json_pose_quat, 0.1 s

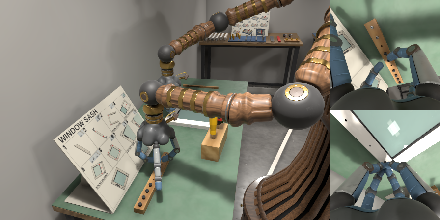R 718 34 71, 0 0 -100, 3 100 0, 4, tips 0 -12 180, 13 0 180, 0 12 181, -13 0 180. L 672 446 56, 0 -1 -100, -96 -28 0, 22, tips 0 21 163, 146 0 158, 0 -21 163, -146 0 157. Base. Camera 442 1147 653, 23 -86 -46, -97 -23 -6
{"right": {"position": [0.718, 0.034, 0.071], "rotation": [0.001, -0.015, -1.000, 0.001], "gripper": 0.004, "thumb": [0.000, -0.012, 0.180], "index": [0.013, 0.000, 0.180], "middle": [0.000, 0.012, 0.181], "ring": [-0.013, 0.000, 0.180]}, "left": {"position": [0.672, 0.446, 0.056], "rotation": [0.002, 0.799, -0.602, 0.004], "gripper": 0.022, "thumb": [0.000, 0.021, 0.163], "index": [0.146, 0.000, 0.158], "middle": [0.000, -0.021, 0.163], "ring": [-0.146, 0.000, 0.157]}, "base": [0.000, 0.000, 0.000]}

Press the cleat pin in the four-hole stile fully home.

{"right": {"position": [0.718, 0.034, 0.070], "gripper": 0.000, "thumb": [0.000, -0.007, 0.179], "index": [0.008, 0.000, 0.179], "middle": [0.000, 0.006, 0.179], "ring": [-0.007, 0.000, 0.179]}, "left": {"index": [0.147, 0.000, 0.157]}}
